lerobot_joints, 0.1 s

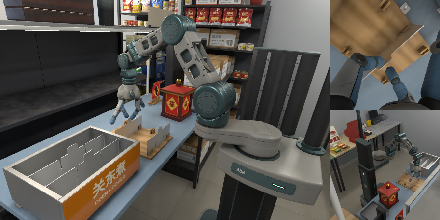R joints 66 29 31 94 0 55 -11, 96 -570 122, 0 0 -100, 11 -99 0, 11, tips 0 -15 157, 124 0 139, 0 15 157, -124 0 138. Torso joints 581. Base. Camera 762 57 521, -78 -50 -37, -55 83 5
{"j1.pos": 65.7, "j2.pos": 28.7, "j3.pos": 31.0, "j4.pos": 94.3, "j5.pos": -0.2, "j6.pos": 54.8, "j7.pos": -10.7, "grip.pos": 7, "thumb_x.pos": 0.0, "thumb_y.pos": -15.3, "thumb_z.pos": 157.5, "index_x.pos": 123.5, "index_y.pos": 0.0, "index_z.pos": 138.6, "middle_x.pos": 0.0, "middle_y.pos": 14.8, "middle_z.pos": 157.4, "ring_x.pos": -123.9, "ring_y.pos": 0.0, "ring_z.pos": 137.8, "t1.pos": 581.0, "forward.pos": 0.0, "left.pos": 0.0, "turn_left.pos": 0.0}

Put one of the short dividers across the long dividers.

{"j1.pos": 65.5, "j2.pos": 29.1, "j3.pos": 32.6, "j4.pos": 95.4, "j5.pos": -0.1, "j6.pos": 52.0, "j7.pos": -10.8, "grip.pos": 2, "thumb_x.pos": 0.0, "thumb_y.pos": -10.3, "thumb_z.pos": 157.5, "index_x.pos": 123.5, "index_y.pos": 0.0, "index_z.pos": 138.8, "middle_x.pos": 0.0, "middle_y.pos": 9.8, "middle_z.pos": 157.4, "ring_x.pos": -123.5, "ring_y.pos": 0.0, "ring_z.pos": 138.4, "t1.pos": 581.0, "forward.pos": 0.0, "left.pos": 0.0, "turn_left.pos": 0.0}
